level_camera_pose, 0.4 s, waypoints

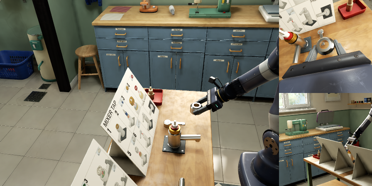R 226 742 906, -77 62 16, 21 0 98, 56. Camera 1649, -3 58 82, 100 6 0
R557685476423562516521500598056

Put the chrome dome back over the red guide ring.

R536666454424563516520500598046
